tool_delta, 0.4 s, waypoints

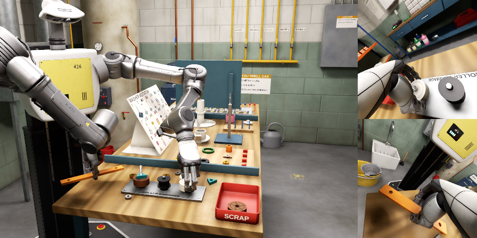R -306 471 1009, 0 100 0, -53 0 85, 23, tips 15 31 134, 26 69 135, 7 70 135, -11 47 60. L 22 503 991, 0 100 0, -27 0 96, 53, tips 13 -16 134, 27 -84 135, 6 -86 135, -11 -47 60. Base. Camera 1324, 0 26 96, 100 1 0

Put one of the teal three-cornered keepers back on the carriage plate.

R500500500500500500485t499519494i499490497m499490496r500499500 L498501468500500501507t500500500i499497500m500498500r500503511 B500500500
